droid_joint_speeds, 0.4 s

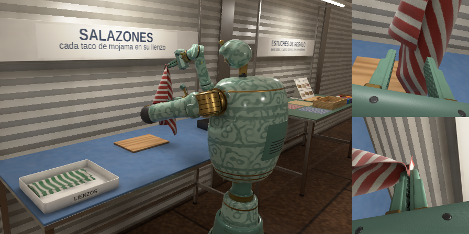R joints 78 -13 -21 95 134 131 65, 585 -19 523, 88 20 -42, 43 0 90, 2. L joints 77 22 -83 126 38 -122 123, 505 25 319, 98 -9 -18, -10 -100 -1, 42. Torso joints 404. Base. Camera -756 1182 643, 71 -67 -24, -68 -73 2

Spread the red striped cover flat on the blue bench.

[0.00, 0.00, 0.00, 0.00, 0.00, 0.00, 0.00, 1.00, -0.21, -0.52, 0.14, -0.58, -0.02, -0.63, 0.27, 0.59, 0.000, 0.000, 0.000, 0.000]
